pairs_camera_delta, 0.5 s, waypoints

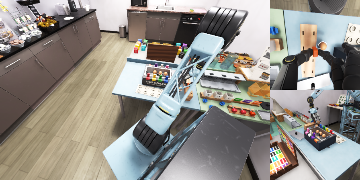R 506 -57 940, -13 71 69, -97 -25 7, 10, tips 0 -17 176, 30 96 176, 0 16 178, -30 94 177. Camera 1584, 0 -64 -77

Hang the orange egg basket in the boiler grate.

position x=+0 y=-7 z=-10 rotation rx=+0.0 ry=+0.0 rz=+0.0 grip=-10 thumb thumb_x=+0 thumb_y=+14 thumb_z=-6 index index_x=+0 index_y=+0 index_z=+0 middle middle_x=+0 middle_y=-22 middle_z=-10 ring ring_x=+0 ring_y=+0 ring_z=+0
